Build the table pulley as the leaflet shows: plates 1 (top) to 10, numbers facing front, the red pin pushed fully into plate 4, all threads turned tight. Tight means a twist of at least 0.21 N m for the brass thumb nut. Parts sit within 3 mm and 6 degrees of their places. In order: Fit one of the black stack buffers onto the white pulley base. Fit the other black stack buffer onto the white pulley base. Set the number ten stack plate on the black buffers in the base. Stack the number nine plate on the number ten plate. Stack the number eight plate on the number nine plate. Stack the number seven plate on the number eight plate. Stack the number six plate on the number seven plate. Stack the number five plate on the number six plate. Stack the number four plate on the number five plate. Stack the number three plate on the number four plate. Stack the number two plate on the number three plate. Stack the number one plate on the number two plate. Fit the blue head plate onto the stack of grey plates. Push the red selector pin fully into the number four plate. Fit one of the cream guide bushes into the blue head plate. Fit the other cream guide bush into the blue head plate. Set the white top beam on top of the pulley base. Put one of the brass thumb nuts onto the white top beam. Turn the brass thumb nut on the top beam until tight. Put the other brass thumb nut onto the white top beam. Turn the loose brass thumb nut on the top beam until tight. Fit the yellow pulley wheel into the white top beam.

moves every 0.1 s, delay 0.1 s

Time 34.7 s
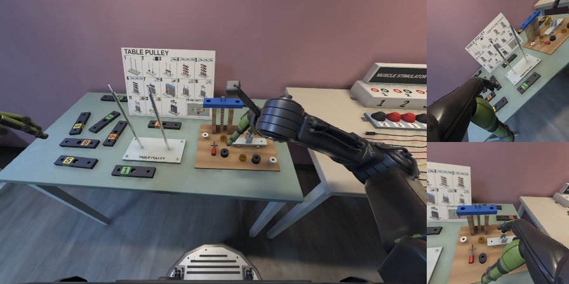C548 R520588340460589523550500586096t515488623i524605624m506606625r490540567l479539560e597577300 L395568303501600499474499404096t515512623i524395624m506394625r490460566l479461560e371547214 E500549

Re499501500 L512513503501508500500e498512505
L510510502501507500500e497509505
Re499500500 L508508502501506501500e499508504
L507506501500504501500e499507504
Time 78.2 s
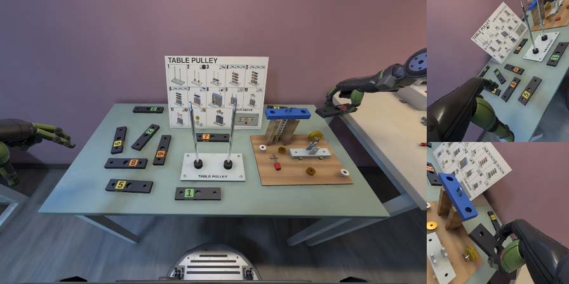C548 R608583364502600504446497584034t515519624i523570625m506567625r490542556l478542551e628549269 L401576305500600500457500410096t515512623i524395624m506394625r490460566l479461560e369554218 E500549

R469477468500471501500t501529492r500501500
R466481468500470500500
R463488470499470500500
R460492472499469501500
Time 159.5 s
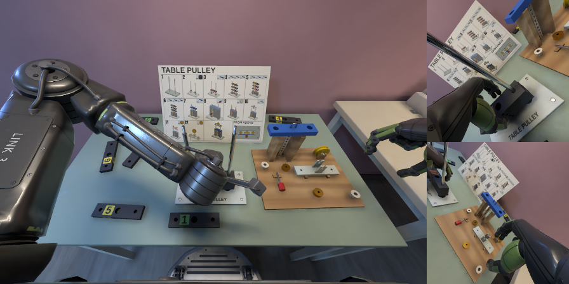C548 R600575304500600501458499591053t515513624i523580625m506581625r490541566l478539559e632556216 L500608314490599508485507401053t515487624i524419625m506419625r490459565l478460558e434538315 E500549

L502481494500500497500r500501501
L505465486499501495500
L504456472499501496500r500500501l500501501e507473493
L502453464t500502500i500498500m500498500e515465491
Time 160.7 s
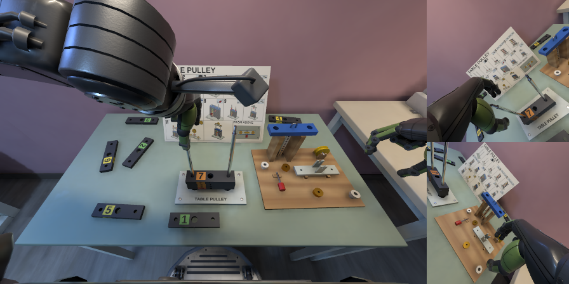C548 R600575304500600501458499591053t515513624i523580625m506581625r490541566l478539559e632556216 L483559315495600506497506400056t515488624i524418625m506418625r490460566l479461560e408516297 E500549

L445525524500474500500e469514486
L446531523500472500500e473509484
L446533522500471500500e477513487
L446533521500470500500e478519490
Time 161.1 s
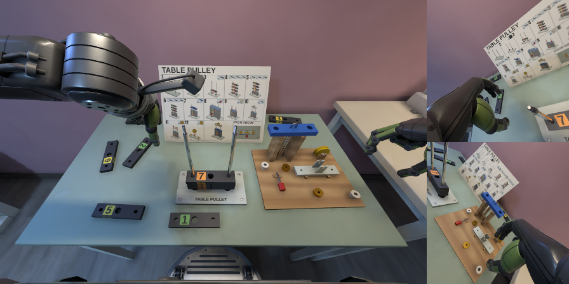C548 R601575304499600501458499591053t515513624i523580625m506581625r490541566l478539559e632556216 L462569323494600503531505405056t515488624i524418625m506418625r490460566l479461560e398520292 E500549

L446534522500470500500
L447534522500471500500
L446534522500471500500
L446533522500470500500
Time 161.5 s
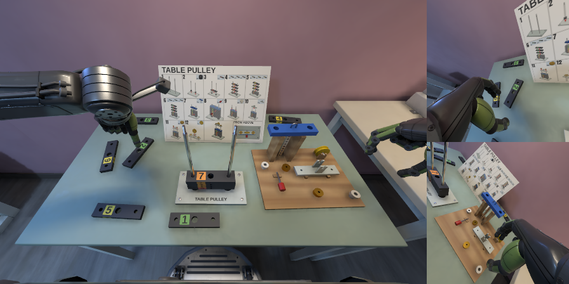C548 R601575304499600501458499591053t515513624i523580625m506581625r490541566l478539559e632556216 L439584332494600499569503427056t515488624i524418625m506418625r490460566l479461560e389530288 E500549

L446533522500470500500e491517495
L446534523501471500500e494515497
L446533523501471500500e497514500
L447533522501471500500
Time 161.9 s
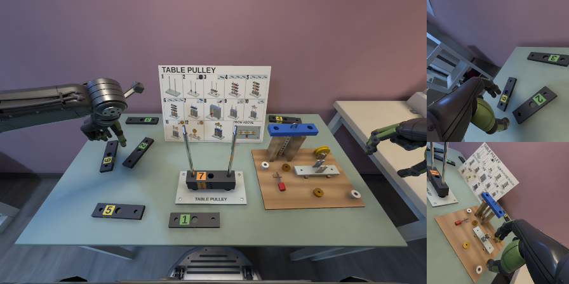C548 R601575304500600501458499591053t515513624i523580625m506581625r490541566l478539559e632556216 L413600343496600497595502469056t515488624i524418625m506418625r490460566l479461560e384540285 E500549

L452533520501474500500
L460533517501478500500
L478530510501487500500
L494525504
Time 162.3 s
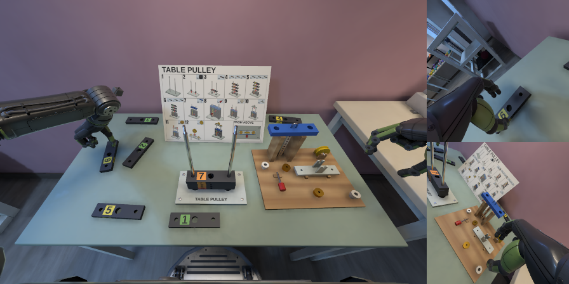C548 R601575304500600501458499591053t515513624i523580625m506581625r490541566l478539559e632556216 L397613349498600496600502499056t515488624i524418625m506418625r490460566l479461560e385545287 E500549

L500514501
hold
hold
hold
hold
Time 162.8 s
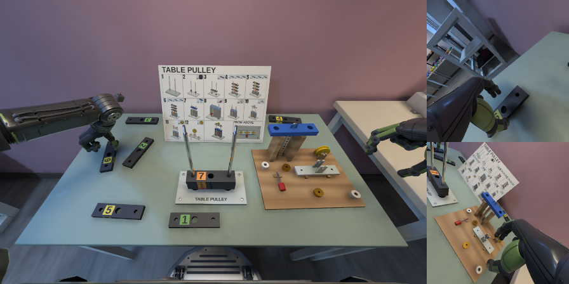C548 R601575304500600501458499591053t515513624i523580625m506581625r490541566l478539559e632556216 L396618350498600497600502500056t515488624i524418625m506418625r490460566l479461560e386548289 E500549

hold
L501500500
hold
L501500500
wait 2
L499503499
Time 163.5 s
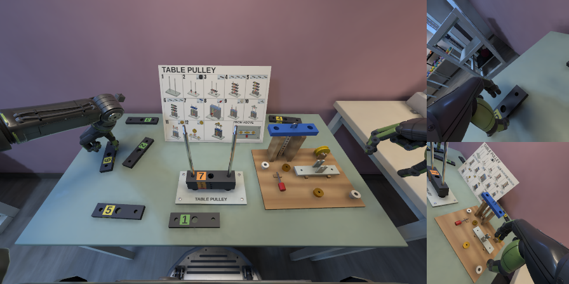C548 R601575304500600501458499591053t515513624i523580625m506581625r490541566l478539559e632556216 L397618350498600497600502500056t515488624i524418625m506418625r490460566l479461560e386548289 E500549

L498508498
L498514497
L498516497e501502501
L499513498e502503503
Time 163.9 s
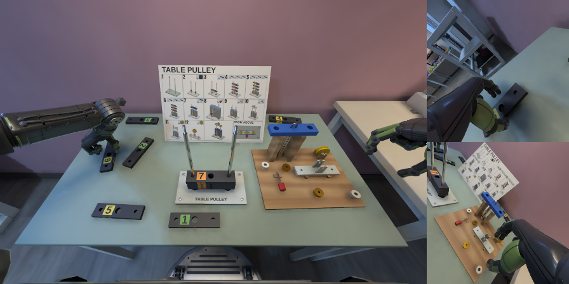C548 R601575304500600501458499591053t515513624i523580625m506581625r490541566l478539559e632556216 L396624349498600496600502500056t515488624i524418625m506418625r490460566l479461560e386550289 E500549

L500508500e501503501
hold
hold
hold
Lt500494500i500505500m500505500
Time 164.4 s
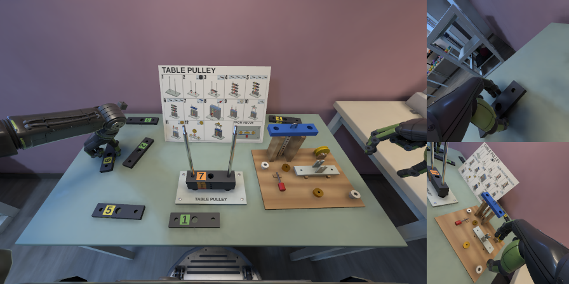C548 R601576304500600501458499591053t515513624i523580625m506581625r490541566l478539559e632556216 L396626349498600497600502500056t515488624i524418625m506418625r490460566l479461560e386551290 E500549

hold
Li500505500m500505500
Li500505500m500505500
Lt501496500m500505500
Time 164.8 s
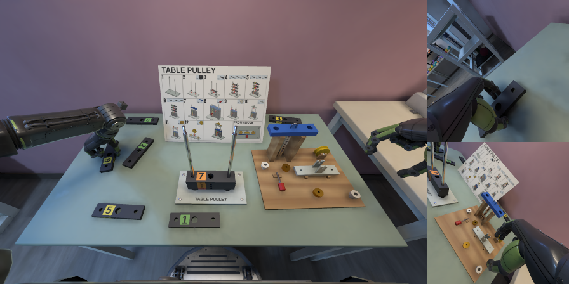C548 R601575304500600501458499591053t515513624i523580625m506581625r490541566l478539559e632556216 L396626349498600497600502500047t514485624i524424625m506423625r490460566l479461560e386551290 E500549

Lt501496500i500501500m500505500
Lt501495500i500499500m500505500
Lm500505500
Lt500495500m500505500
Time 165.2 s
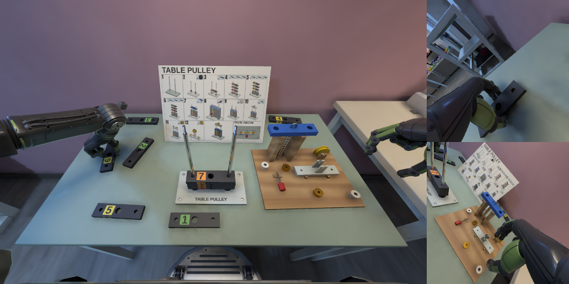C548 R601575304500600501458499591053t515513624i523580625m506581625r490541566l478539559e632556216 L396626349498600497600502500041t515482624i524423625m506429626r490460566l479461560e386551290 E500549

Lt500497500i500502500m500502499
Lt501488498i499506499m500506497r500500498l500499498
Lt502477495i499512498m500510496r500500497l501500497
Lt503470492i499514497m499513495l501499497
Lr500500497l501499497
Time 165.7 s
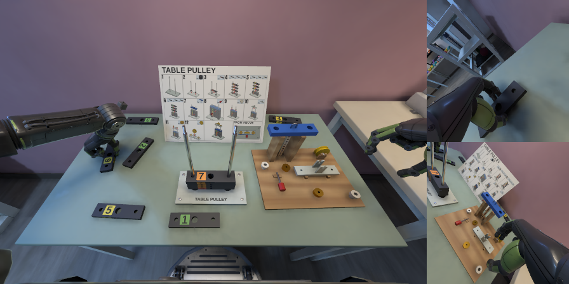C548 R601575304500600501458499591053t515513624i523580625m506581625r490541566l478539559e632556216 L396626349498600497600502500036t515480624i524427625m506431625r490460564l479461557e386551289 E500549

Lt502470491i499514497m499515495r500500497
Ll500500498
Lr500500497l500500498
Ll500500498
hold
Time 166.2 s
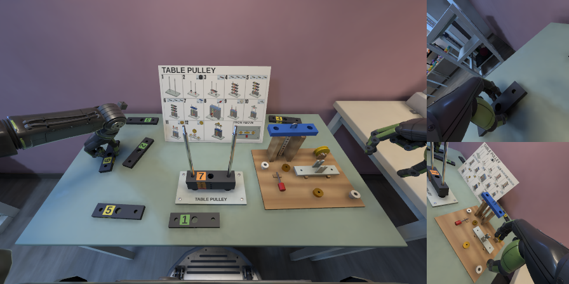C548 R601575304500600501458499591053t515513624i523580625m506581625r490541566l478539559e632556216 L396626349498600497600502500035t515479624i524428625m506431625r490460559l479460553e386551289 E500549

Lr500499497l500499498
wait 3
Lr499499499l500499499
hold
L498501499
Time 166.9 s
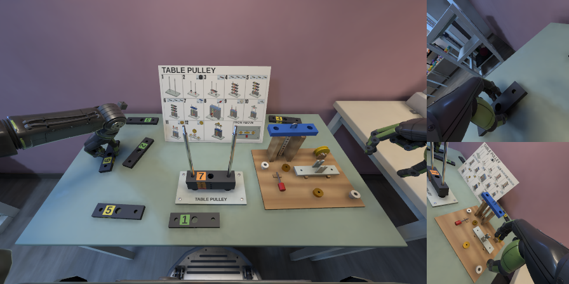C548 R601576304500600501458499591053t515513624i523580625m506581625r490541566l478539559e632556216 L396626349498600497600502500035t515479624i524428625m506431625r490458556l478458551e386551289 E500549

hold
L498499499
L499495499
L502485499500501500500
L508472499500504500500
L518463495500508501500
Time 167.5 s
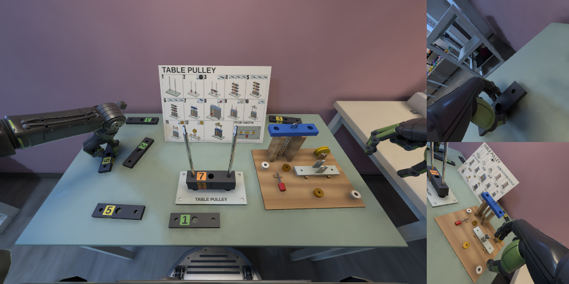C548 R601575303500600500458499591053t515513624i523580625m506581625r490541566l478539559e633556215 L397622348498600497600502499035t515479624i524428625m506431626r490458556l478458551e386549288 E500549

L530456491500514501500
L539453489500518500500e500479497
L543454488500520500500e504476500
L545455488499522500500
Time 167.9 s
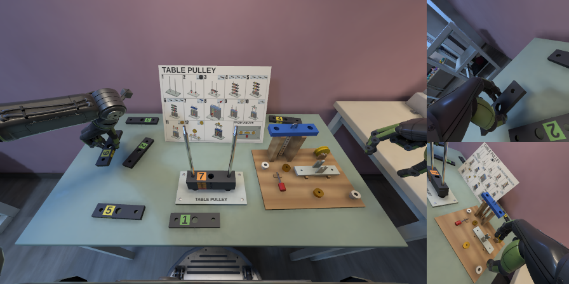C548 R601575304500600500458499591053t515513624i523580625m506581625r490541566l478539559e632556216 L408607345497600497598502481035t515478624i524428625m506431626r490458556l478458551e385543287 E500549

L545454488499522500500
L544454487500521500500e512469503
L544455487500521500500e516458501
L545455487499521500500e518460501
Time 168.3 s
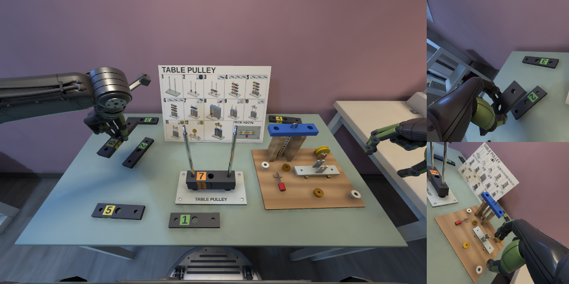C548 R601575304500600500458499591053t515513624i523580625m506581625r490541566l478539559e632556216 L430586339495600499585503447035t515478624i524428625m506431626r490458556l478458551e390527288 E500549

L544455488499521500500e518469501
L544455488500522500500e518474501
L544455488500522500500e518475501
L544455488500521500500e520475501
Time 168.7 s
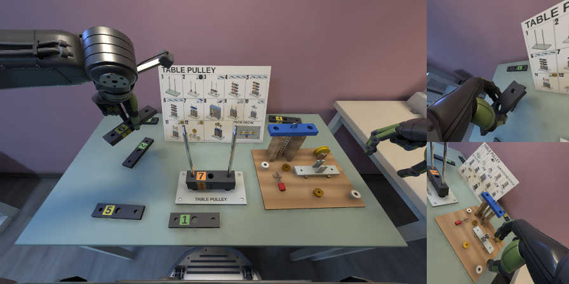C548 R601575304500600500458499591053t515513624i523580625m506581625r490541566l478539559e632556216 L450567334494600500563504423035t515478624i524428625m506431626r490458556l478458551e398515288 E500549

L544455488500521500500e521477501
L544461486500522500500e520480501
L545470483500524499500e519484501
L545479480500526499500e517488503
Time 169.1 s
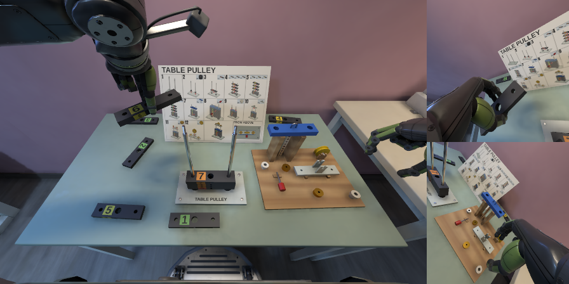C548 R601576304500600501458499591053t515513624i523580625m506581625r490541566l478539559e632556216 L469550328494600502535504406035t515478624i524428625m506431626r490458556l478458551e407506289 E500549

L545489477500528499500e517492505
L543496477500527500500e516496507
L537502479500523500500e515499508
L526504485500516499500e510501507
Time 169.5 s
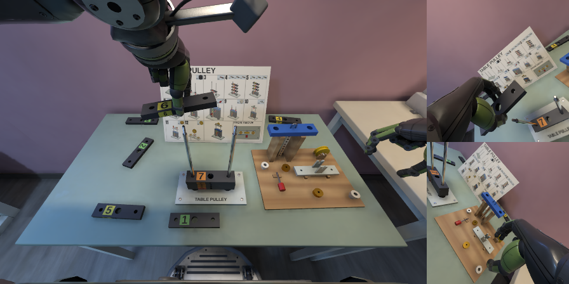C548 R600576304500600501458499591053t515513624i523580625m506581625r490541566l478539559e632556216 L487546320495600505500505400035t515478624i524428625m506431626r490458556l478458551e412504291 E500549

L513505492500509499500e505502505
L504504497500504499500e502502503
Le500501501
Li497514497m500516494r500499500
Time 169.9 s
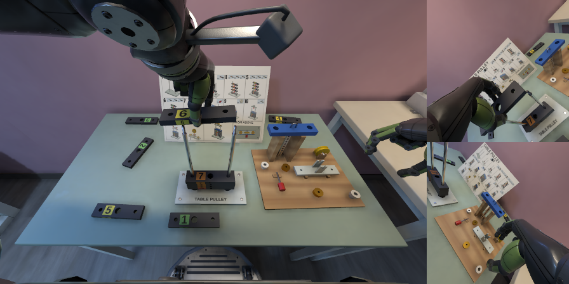C548 R600575304500600501458499591053t515513624i523580625m506581625r490541566l478539559e632556216 L495549316496600506483505402035t515478624i524428625m506431626r490458556l478458551e415504293 E500549

hold
hold
hold
hold
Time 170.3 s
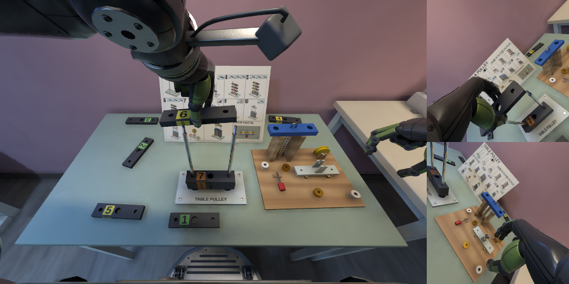C548 R600575304500600501458499591053t515513624i523580625m506581625r490541566l478539559e632556216 L495549316496600506483505402035t515478624i523428625m506431626r490457556l478458551e415505293 E500549

L498498500
hold
hold
hold
L502498498503500505500
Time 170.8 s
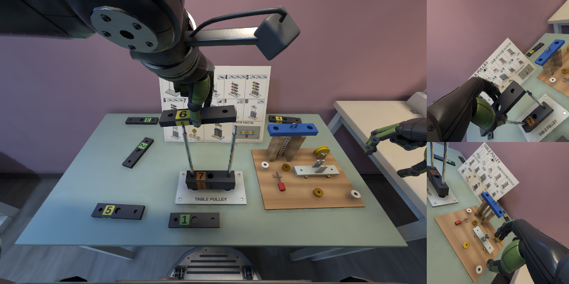C548 R600575304500600501458499591053t515513624i523580625m506581625r490541566l478539559e632556216 L494549316496600506483505402035t515478624i523428625m506431626r490457556l478458551e415505293 E500549

L505498497505501509500
L512500495504501507500
L516504494
L510511496
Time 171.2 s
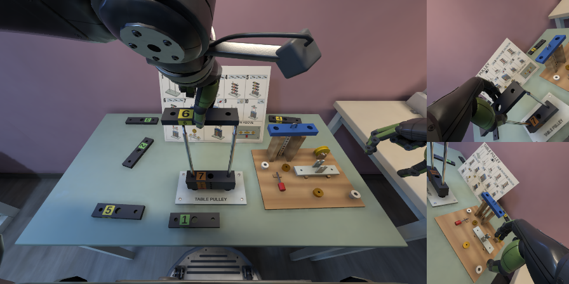C548 R600575304500600501458499591053t515513624i523580625m506581625r490541566l478539559e632556216 L497549315488599510482508402035t515478624i523428625m506431626r490457556l478458551e421501293 E500549

L503515498
L499515500
L498511500
L499505499
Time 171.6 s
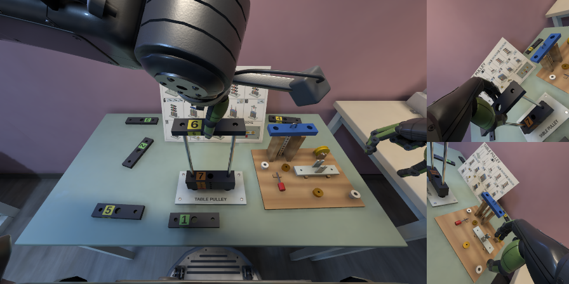C548 R600575304500600501458499591053t515513624i523580625m506581625r490541566l478539559e632556216 L500556314488599511482508402035t515478624i523428625m506431626r490457556l478458551e425503296 E500549

Lt501472492i499514497
hold
L499498500
hold
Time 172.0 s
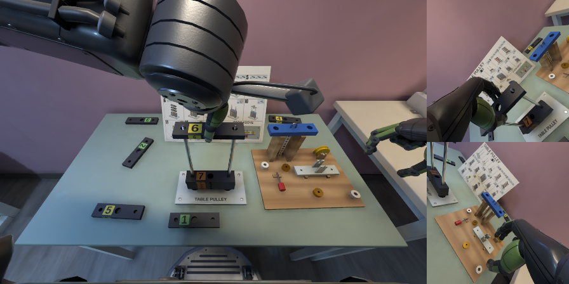C548 R600575304500600501458499591053t515513624i523580625m506581625r490541566l478539559e632556216 L500557314488599511482508402035t514479624i523428625m506431626r490457556l478458551e426503296 E500549

hold
L500499500501500501500
L500500500
L500501500
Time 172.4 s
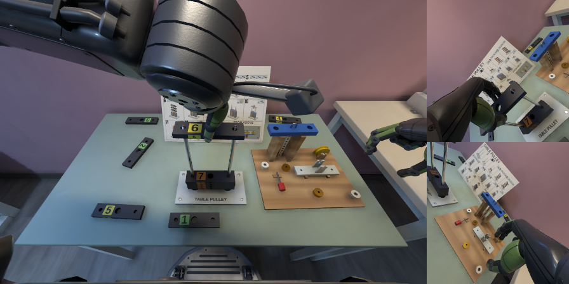C548 R600575304500600501458499591053t515513624i523580625m506581625r490541566l478539559e632556216 L500557314487598511482509402035t514479624i523428625m506431626r490457556l478458551e426503296 E500549

L499501500
L499501500
L499501500
hold
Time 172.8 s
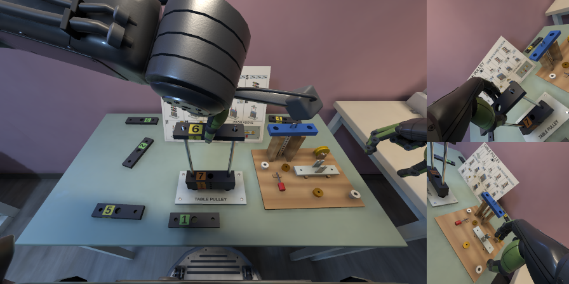C548 R600575304500600501458499591053t515513624i523580625m506581625r490541566l478539559e632556216 L500558314487598512482509402035t513479624i523428625m506431626r490457556l478458551e427503297 E500549

hold
L499498500499498500500t504471491
L499497500499496500500
hold
L499499500
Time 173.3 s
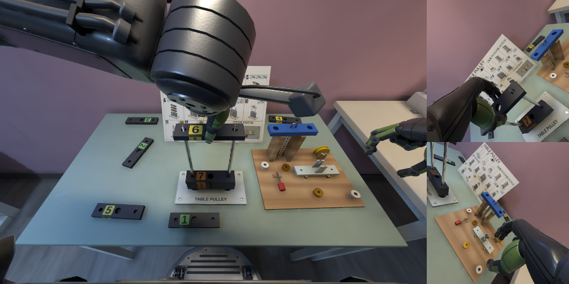C548 R600575304500600501458499591053t515513624i523580625m506581625r490541566l478539559e632556216 L500558314486599510485508401035t514479624i523428625m506431626r490457556l478458551e428502297 E500549

L499500500e502497498
L499500500
hold
hold
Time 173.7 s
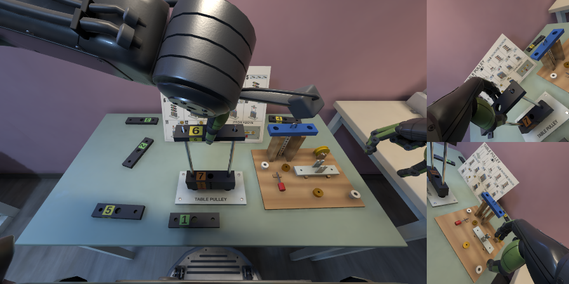C548 R600575304500600501458499591053t515513624i523580625m506581625r490541566l478539559e632556216 L500559314487599510485508401035t514479624i523428625m506431626r490457556l478458551e428502296 E500549

hold
L499504500
L499512499
L499524499
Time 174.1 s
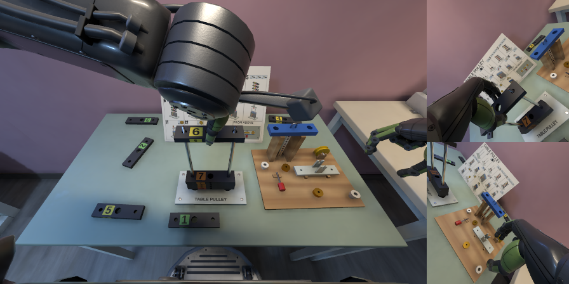C548 R600575304500600501458499591053t515513624i523580625m506581625r490541566l478539559e632556216 L500562314487599510485508401035t514479624i523428625m506431626r490457556l478458551e428503297 E500549

L499533500501501500500
L499539500
L499540499
L498541499e515517513
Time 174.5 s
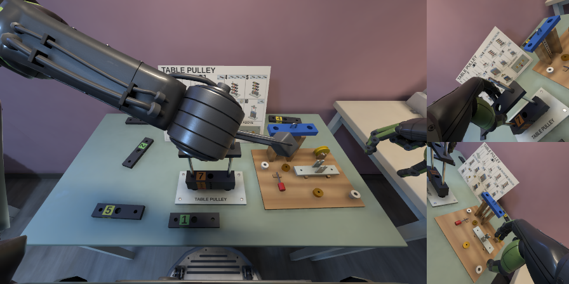C548 R600575304500600501458499591053t515513624i523580625m506581625r490541566l478539559e632556216 L500579314487598511484509402034t514479624i523428625m506431626r490457556l478458551e432510303 E500549

L498541499e516518513
L499541498e516521514
L499539499e515523513
L499532499e513520510
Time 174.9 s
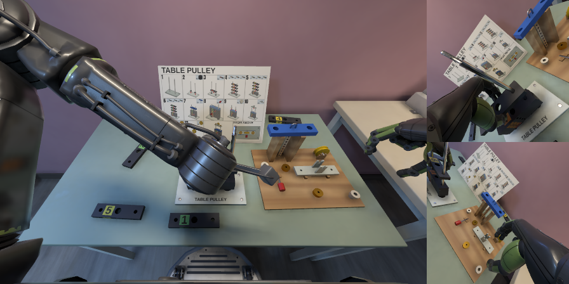C548 R600576304500600501458499591053t515513624i523580625m506581625r490541566l478539559e632556216 L500595314487598512484510402034t514478624i523428625m506431626r490457556l478458551e437517308 E500549

L499523498e510515507
L499513499e506509504
L499506499e504504502
hold
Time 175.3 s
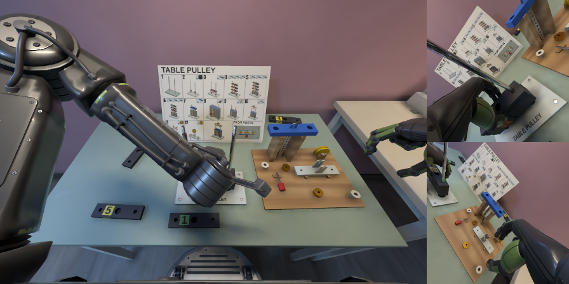C548 R600576303500600500458499591053t515513624i523580625m506581625r490541566l478539559e632556216 L500605314487598512484510402034t514478624i523428625m506431626r490457556l478458551e441524311 E500549

hold
L499499499
hold
L499500499t502479495i499510498m500512496
Lt501493499i500504500m500504499
Lt500501500i500499500m500499500
Lt500503500i500497500m500497500
Lt500505500i500495500m500496500
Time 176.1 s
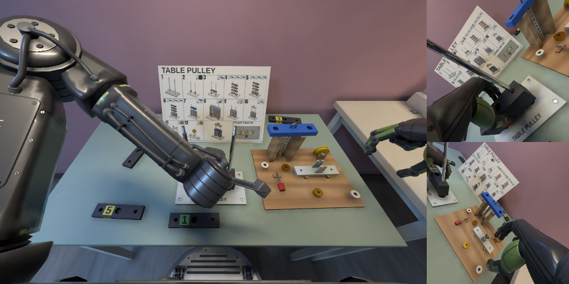C548 R600576304500600501458499591053t515513624i523580625m506581625r490541566l478539559e632556216 L500605314487598512484510402037t514479624i523427626m506429626r490457556l478458551e441524311 E500549

Lt500509500i500491500m500489499r500501502l500502504
Lt501507500m500491499r500502506l500501503
Lt501503500i500498500m500495499r500501504l501502506
Ll500500503
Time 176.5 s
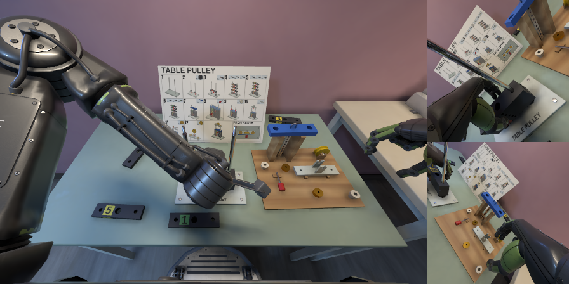C548 R600576304500600501458499591053t515513624i523580625m506581625r490541566l478539559e632556216 L500605314486598512484509402055t515487624i523418626m506419625r490459560l478459554e441524312 E500549

Lr500500502l500500503
Ll500500502
Lr500500502
Lr500500502
L499497499r500500502l501500501
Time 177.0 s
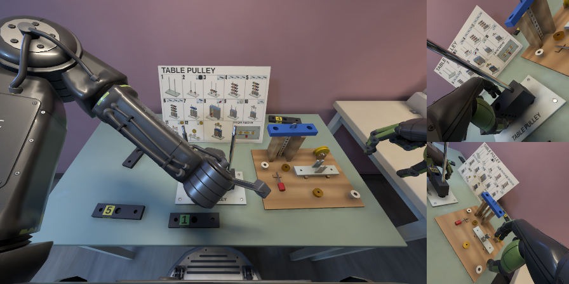C548 R600576304500600501458499591053t515513624i523580625m506581625r490541566l478539559e632556216 L500605314486598512484510402053t515487624i523419626m506419625r490459563l478460558e441524312 E500549

L500484496499500497500r500500502
L501470491499500495500
L501463479500500496500r500501501l500501501e495476489
L501461469t500502500i501498500m500498500r500501501e504472487
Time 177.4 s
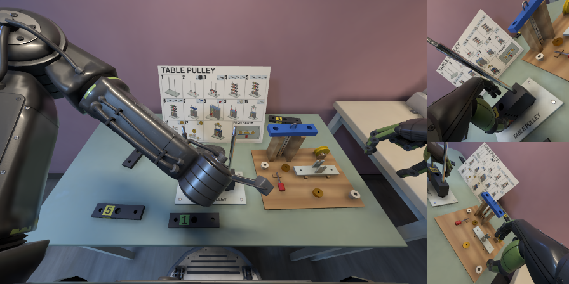C548 R600576304499600501458499591053t515513624i523580625m506581625r490541566l478539559e632556216 L501599312490599511485509402053t515487624i523419626m506419625r490459565l479460559e438521310 E500549

L500459474e501473485
L499457484m500499500e493475484
L499452492e487475482
L500449495
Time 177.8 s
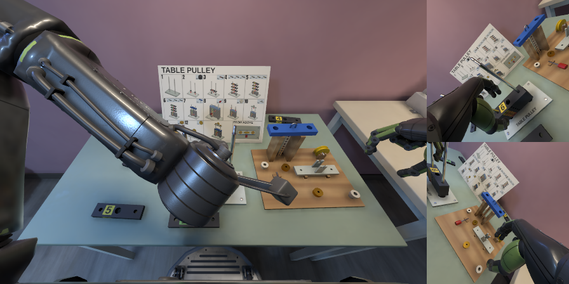C548 R600575304499600501458499591053t515513624i523580625m506581625r490541566l478539559e632556216 L501581302492599512485510402056t515488624i524418626m506418625r490460566l478461560e437509304 E500549

L501452495
L501460495
L500476497
L499492500
